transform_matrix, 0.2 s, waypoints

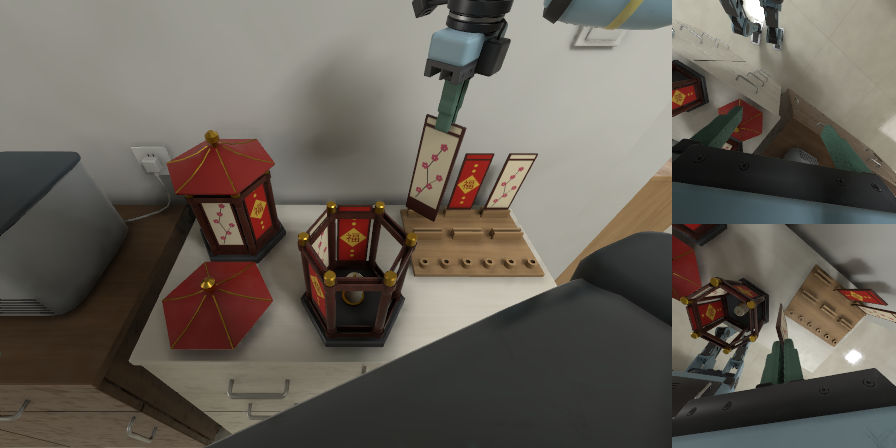R 433 -346 369, 0 0 -100, 41 -91 0, 4. L 270 226 371, 0 0 -100, 0 100 0, 110. Base. Head -23 46. Camera 108 -31 579, 64 -27 -72, -39 -92 0
right matrix: 0.914 0.405 0.005 0.433 0.405 -0.914 -0.003 -0.346 0.003 0.005 -1.000 0.369; gripper: 0.004
left matrix: -1.000 -0.002 -0.003 0.270 -0.002 1.000 0.002 0.226 0.003 0.002 -1.000 0.371; gripper: 0.110
base: 0.000 0.000 0.000
head: -0.396 0.798

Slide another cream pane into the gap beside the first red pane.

right matrix: 0.965 0.261 0.004 0.417 0.261 -0.965 -0.004 -0.303 0.003 0.005 -1.000 0.391; gripper: 0.000
left matrix: -1.000 -0.002 0.004 0.270 -0.002 1.000 0.006 0.225 -0.004 0.006 -1.000 0.372
head: -0.378 0.797
